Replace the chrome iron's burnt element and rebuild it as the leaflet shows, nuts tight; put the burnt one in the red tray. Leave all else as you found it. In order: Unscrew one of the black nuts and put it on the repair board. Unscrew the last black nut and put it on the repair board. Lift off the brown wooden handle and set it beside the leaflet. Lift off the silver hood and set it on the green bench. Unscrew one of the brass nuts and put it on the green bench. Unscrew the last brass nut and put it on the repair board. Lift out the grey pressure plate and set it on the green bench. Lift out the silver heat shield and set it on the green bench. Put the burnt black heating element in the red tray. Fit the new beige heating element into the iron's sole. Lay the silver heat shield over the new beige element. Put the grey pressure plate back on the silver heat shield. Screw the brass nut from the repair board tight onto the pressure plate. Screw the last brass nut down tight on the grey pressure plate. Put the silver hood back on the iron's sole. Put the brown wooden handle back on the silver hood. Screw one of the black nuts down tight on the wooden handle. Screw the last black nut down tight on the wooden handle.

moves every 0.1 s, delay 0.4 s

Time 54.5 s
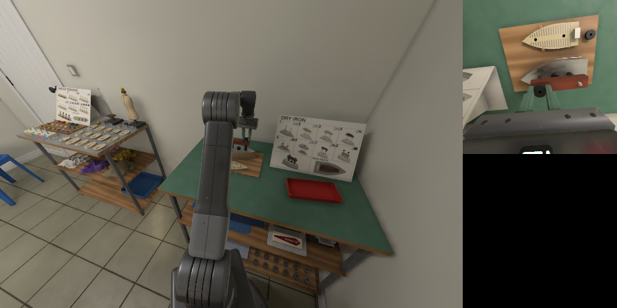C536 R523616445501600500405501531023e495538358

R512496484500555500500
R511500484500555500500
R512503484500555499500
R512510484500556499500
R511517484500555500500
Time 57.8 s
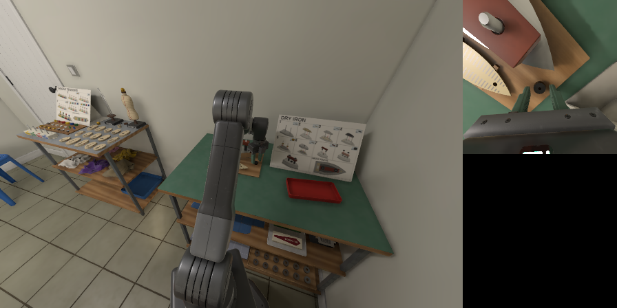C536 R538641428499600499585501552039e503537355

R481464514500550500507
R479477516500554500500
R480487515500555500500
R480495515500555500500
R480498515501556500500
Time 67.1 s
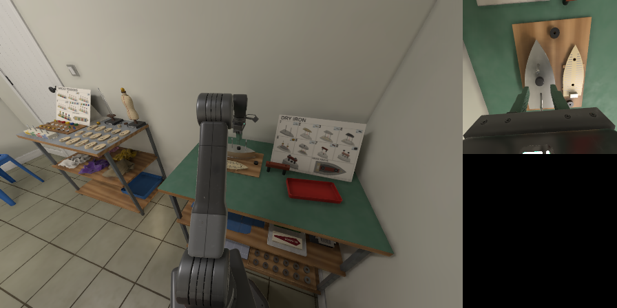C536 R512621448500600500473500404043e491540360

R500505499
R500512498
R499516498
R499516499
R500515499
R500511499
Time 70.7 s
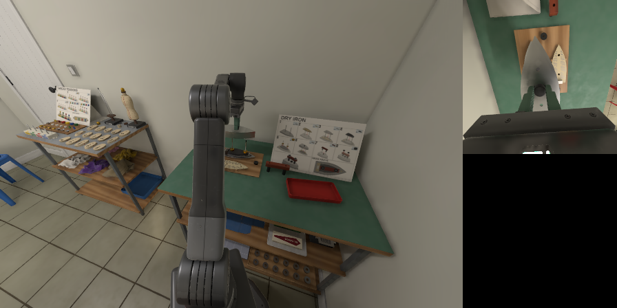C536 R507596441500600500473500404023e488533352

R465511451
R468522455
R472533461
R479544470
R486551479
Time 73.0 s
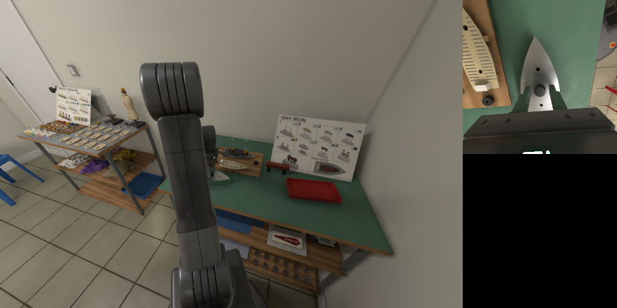C536 R476638397500600500473500404041e476518328

R502471502500502500500
R503460506500504500500
R507453514500509500500
R512452523500514500500
R517460534500520500500
R521471542500525500500
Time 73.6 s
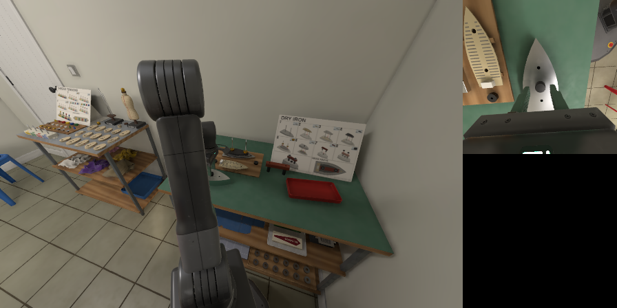C536 R476632397500600500472500404041e477517324

R524483548500528500500
R526491551500530500500
R526497552500531499500
R526500551500530499500
R525502548501529500500
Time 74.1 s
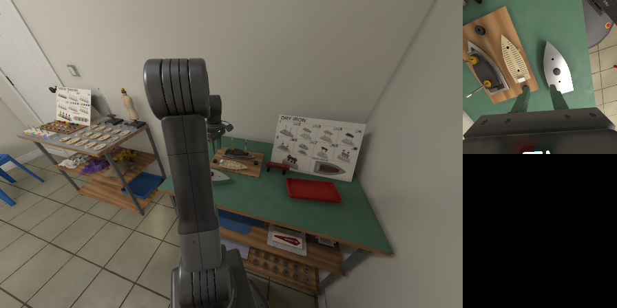C536 R485610409500600500445500417041e482518322

R523505544501526500500
R516515532501519499500
R510527520501512499500
R504536509501506500500
R501540502
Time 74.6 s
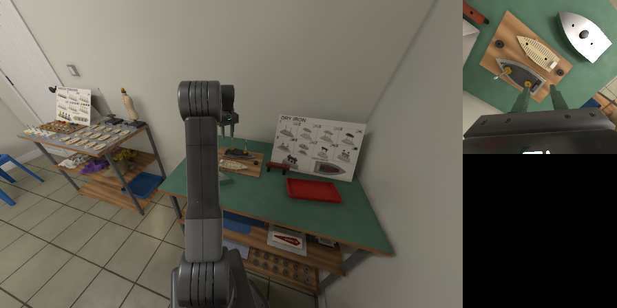C536 R497607440500600499408500461041e484531350

R499531499
R499518498
R499508498
hold
hold
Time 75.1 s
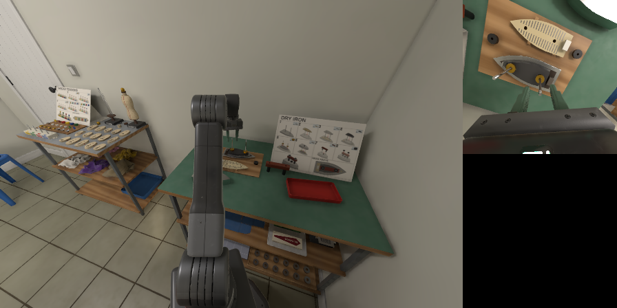C536 R502623451500600500402500481041e486542362

hold
R500504499
R500510499
R500513499
R499513499
R499512499
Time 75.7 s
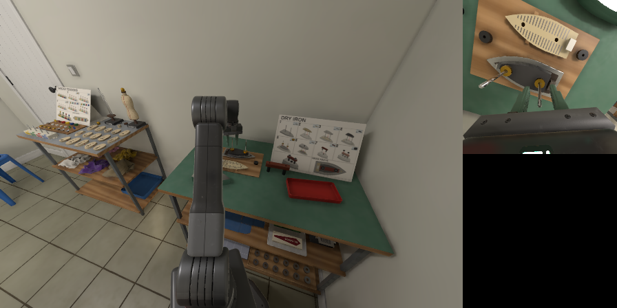C536 R502628451500600500402500481041e486543363

R499510499
R500506499
hold
R500500499500500500460
hold
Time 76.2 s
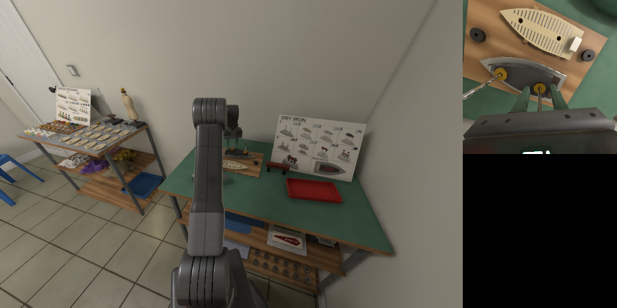C536 R502635451500600500402500481041e486545365

hold
hold
hold
hold
hold
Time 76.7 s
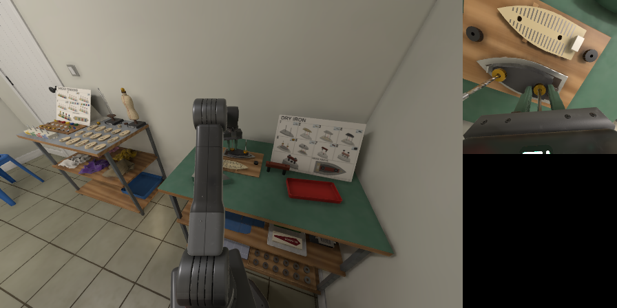C536 R502637451500600500402500481024e486545365

hold
R499500499500486500500
R499500499500471500500
R499500499500458500500
R500500499500450500500
R500500499500446500500
R500500499500445500500
R499500499500445500500
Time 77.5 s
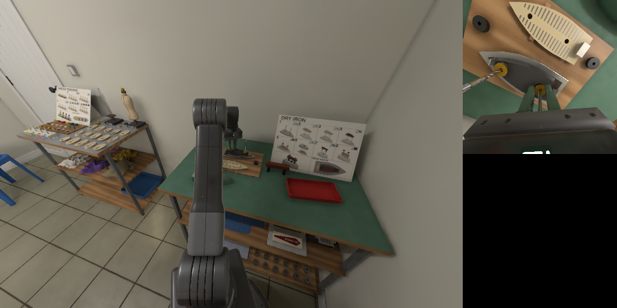C536 R502637451500600500408500461022e486545365

R499500499500445500500
R499500499500444500500
R499499499500444500500
R499499499500445500500
R499499499500445500500
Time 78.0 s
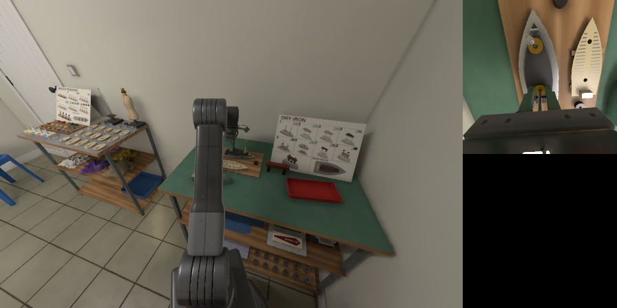C536 R502637451500600500483500402022e486545365

R500499499500446500500
R500499499500446500500
R499499499500445500500
R499499499500445500500
R499499499500446500500
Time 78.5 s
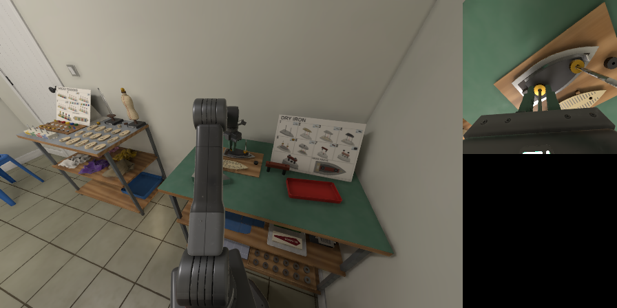C536 R502637451500600500577500436022e486545365

R499499499500446500500
R499499499500445500500
R499499499500445500500
R499499499500445500500
R499499499500446500500
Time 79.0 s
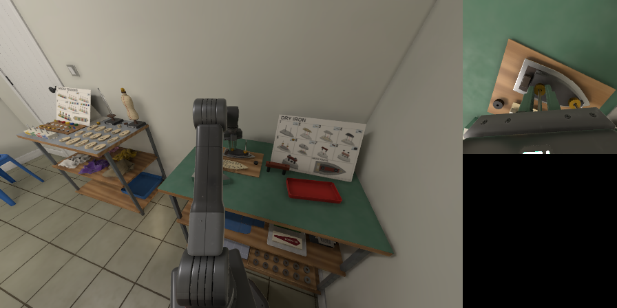C536 R502637451500600500594500533022e486545365

R499499499500446500500
R499499499500445500500
R500499499500445500500
R500499499500446500500
R499499499500446500500
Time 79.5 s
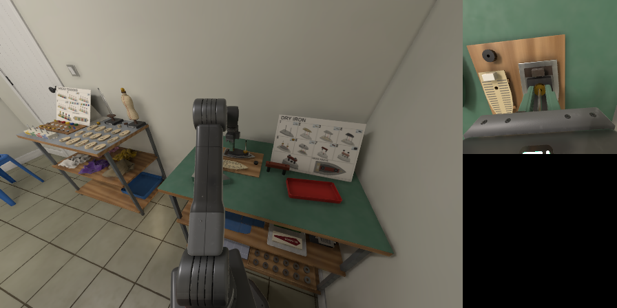C536 R502637451500600500519500598022e486545365

R499499499500447500500
R499499499500454500500
R499499499500465500512
R499499499500481500500
R500499499500494500500
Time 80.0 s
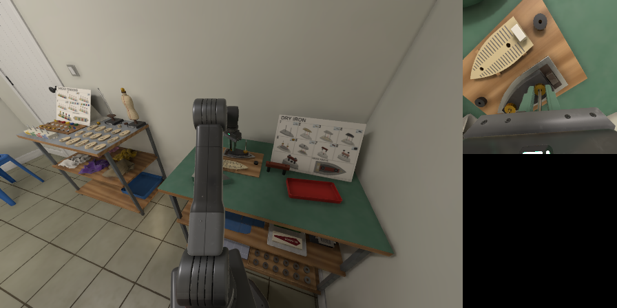C536 R502636451500600500425500566022e486545365

R500499499500499500500
hold
hold
R499499499500502500500
R499499499500514500500
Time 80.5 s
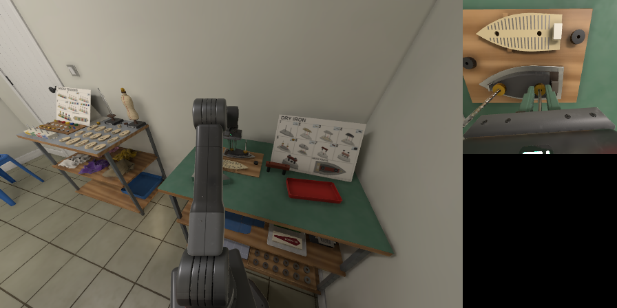C536 R502636451500600500402500519024e486545365

R500499499500528500500
R500499499500542500500
R500499499500551500500
R499499499500554500500
R499499499500555500500
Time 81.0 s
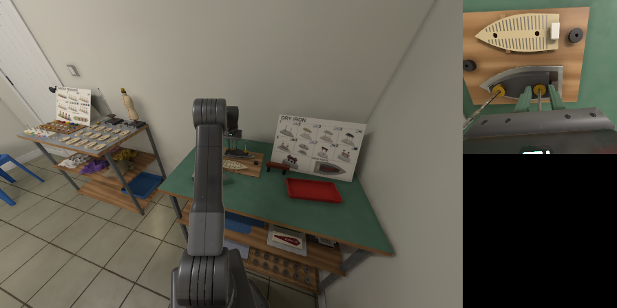C536 R502636451500600500404500528034e486545365

R500499499500555500500
R500499499500555500500
R500499499500555499500
R499499499500555499500
R499499499500556500500
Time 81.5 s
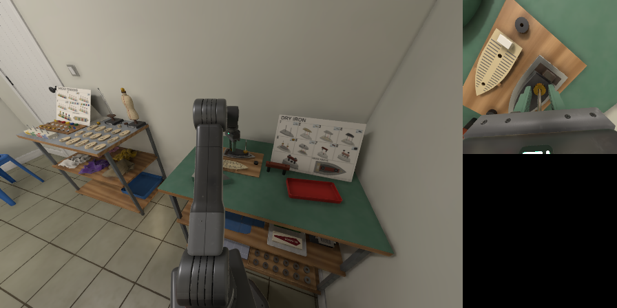C536 R502636451500600500465500594034e486545366

R500499498500556500500
R500499498500555500500
R499499499500555500500
R499499500500555500500
R500499499500555500500
